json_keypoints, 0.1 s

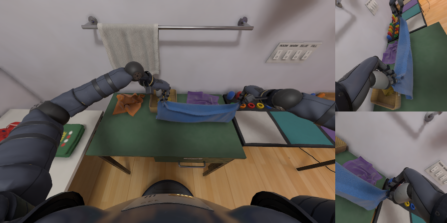R 538 -388 1023, 25 -1 -97, 97 -2 25, 0, tips 14 35 124, 22 50 126, 5 48 126, -13 47 122, -28 49 109. L 546 20 1023, 2 -3 -100, -45 89 -4, 0, tips 19 -38 126, 23 -54 127, 5 -51 127, -13 -47 122, -28 -49 109. Base. Head 0 52. Camera 126 0 1457, 62 0 -79, 0 -100 0
{"right": {"points": [507.9, -387.2, 1139.3, 528.2, -387.9, 1020.6, 547.6, -388.2, 1025.6], "thumb": [14.5, 35.3, 123.9], "index": [21.8, 50.0, 125.6], "middle": [4.9, 47.7, 125.9], "ring": [-12.7, 47.1, 121.8], "little": [-28.0, 49.3, 109.3]}, "left": {"points": [544.5, 24.0, 1142.9, 541.9, 29.2, 1022.6, 550.9, 11.4, 1023.3], "thumb": [18.5, -37.9, 125.5], "index": [22.5, -53.6, 126.6], "middle": [5.1, -51.1, 126.7], "ring": [-12.6, -47.0, 121.9], "little": [-27.9, -49.5, 108.9]}, "base": [0.0, 0.0, 0.000], "head": [-0.001, 0.907]}

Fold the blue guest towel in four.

{"right": {"points": [502.4, -387.6, 1132.9, 521.8, -388.2, 1014.1, 541.2, -388.5, 1019.0], "thumb": [19.4, 69.6, 107.3], "index": [17.9, 28.3, 114.6], "middle": [4.6, 36.5, 119.5], "ring": [-12.7, 47.7, 121.7], "little": [-27.9, 49.3, 109.3]}, "left": {"points": [538.0, 25.1, 1136.6, 535.5, 30.4, 1016.3, 544.5, 12.5, 1017.0], "thumb": [19.6, -77.3, 105.2], "index": [18.4, -30.2, 115.4], "middle": [4.5, -38.7, 119.5], "ring": [-12.6, -46.9, 121.8], "little": [-27.8, -49.5, 108.9]}, "head": [0.001, 0.907]}
